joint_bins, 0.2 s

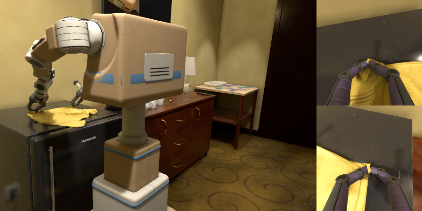R joints 87 12 -126 64 -27 -15 -137, 617 -155 872, 60 15 -79, 23 -97 0, 0, tips 0 -8 144, 0 7 144. L joints 80 -7 -126 37 -26 -11 -137, 655 72 875, 68 -15 -72, -21 -98 0, 0, tips 0 5 146, 0 -9 147. Torso joints 547. Base. Camera -647 776 1232, 55 -81 -22, -82 -57 5

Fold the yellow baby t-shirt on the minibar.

126 126 127 122 133 127 126 0 128 128 128 128 128 128 127 130 126 129 136 127 125 0 128 128 128 128 128 128 128 128 128 128
